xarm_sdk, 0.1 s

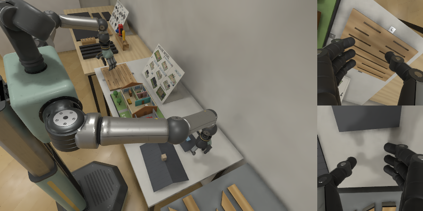R 649 -367 35, 0 0 -100, 99 -11 0, 49, tips 0 -34 145, 23 32 146, 0 33 147, -23 33 147. L 464 501 163, 0 0 -100, -33 94 0, 53, tips 0 36 145, 23 -34 147, 0 -34 147, -23 -34 147. Base. Camera 102 -643 995, 41 54 -73, 83 -55 7
right.set_servo_cartesian([648.9, -366.7, 34.9, 179.8, 0.0, 83.9])
right.set_gripper_position(332)
right.move_thumb(0.0, -34.0, 144.9)
right.move_index(23.0, 32.2, 146.4)
right.move_middle(0.0, 32.9, 146.6)
right.move_ring(-23.0, 32.6, 146.6)
left.set_servo_cartesian([463.6, 500.6, 162.8, 179.9, -0.1, -160.5])
left.set_gripper_position(356)
left.move_thumb(0.0, 36.3, 145.2)
left.move_index(23.0, -34.3, 146.8)
left.move_middle(0.0, -34.3, 147.2)
left.move_ring(-23.0, -34.0, 146.9)
base.move(0.0, 0.0, 0.0)

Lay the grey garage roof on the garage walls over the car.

right.set_servo_cartesian([648.8, -368.2, 34.3, 179.8, 0.0, 83.9])
right.move_thumb(0.0, -33.6, 144.8)
right.move_index(23.0, 32.1, 146.2)
right.move_middle(0.0, 33.3, 146.6)
right.move_ring(-23.0, 32.7, 146.5)
left.set_servo_cartesian([463.4, 498.8, 163.7, 179.9, -0.1, -160.5])
left.set_gripper_position(361)
left.move_thumb(0.0, 36.7, 145.3)
left.move_index(23.0, -34.4, 146.8)
left.move_ring(-23.0, -34.1, 146.9)
base.move(0.2, 5.3, 0.0)
